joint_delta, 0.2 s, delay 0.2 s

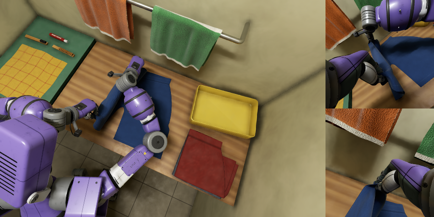R joints 116 51 -61 91 39 -68 65, 722 -293 160, 43 9 -90, 84 -41 36, 0, tips 14 37 125, 22 51 126, 2 50 125, -13 47 121. L joints 140 7 -72 110 74 -95 73, 426 -131 185, -1 0 -100, -88 47 1, 0, tips 16 -36 125, 22 -51 126, 7 -52 126, -12 -47 122. Torso joints 255. Base. Camera 191 -419 987, 33 -4 -94, 3 -100 5

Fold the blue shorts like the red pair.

R501498499501498498501500t506540478i496475487m503490494r500500500 L499503501503501500500499t505460478i496524488m497513493r500500500 B492479510
